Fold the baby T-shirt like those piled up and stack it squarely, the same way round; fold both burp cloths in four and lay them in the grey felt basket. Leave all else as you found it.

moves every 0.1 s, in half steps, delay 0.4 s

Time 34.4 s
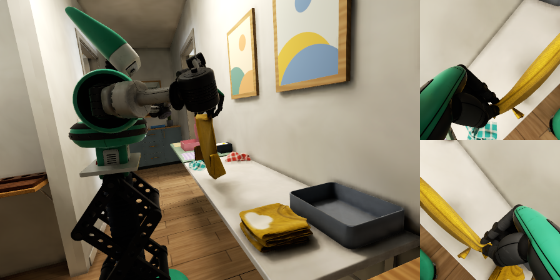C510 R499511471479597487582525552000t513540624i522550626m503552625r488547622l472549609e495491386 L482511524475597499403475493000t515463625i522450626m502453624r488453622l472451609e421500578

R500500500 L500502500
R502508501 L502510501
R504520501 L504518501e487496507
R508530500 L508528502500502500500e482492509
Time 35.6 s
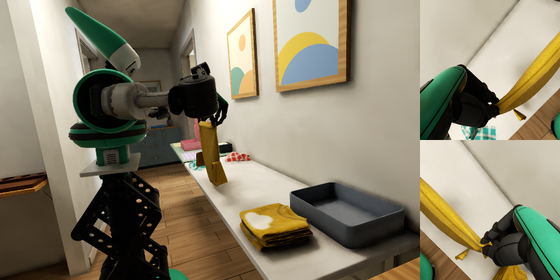C510 R503521472479597487582525552000t513540624i522550626m503552625r488547622l472549609e495495385 L486521525475597499403475494000t515463625i522450626m502453624r488453622l472451609e419502579

R532526510 L531526510
R531526510 L532526510
R532526510 L532526512
R532524510 L532524512
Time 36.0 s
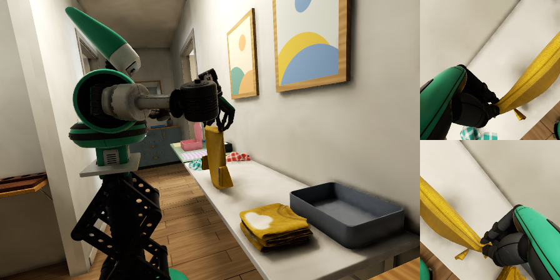C510 R510527475478597487582525552000t513540624i522550626m503552625r488547622l472549609e495498386 L493527527475597499403475494000t515463625i522450626m502453624r488453622l472451609e421504578

R532524510 L532524510
R532526510 L532526510
R532526510 L532526512
R531526510e503502511 L532526512
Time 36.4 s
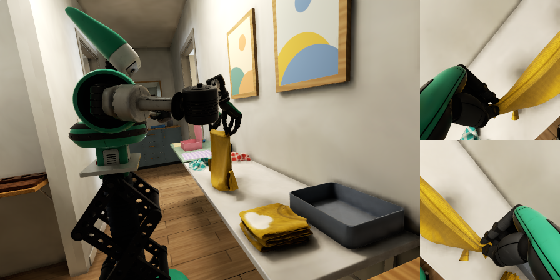C510 R517533477478597487582525552000t513540624i522550626m503552625r488547622l472549609e495501388 L500533530475597499403475494000t515463625i522450626m502453624r488453622l472451609e423507576

R531526510 L531528510
R531528508 L529528509501500498500
R531528510501500498500 L531526510
R531528510 L531528510
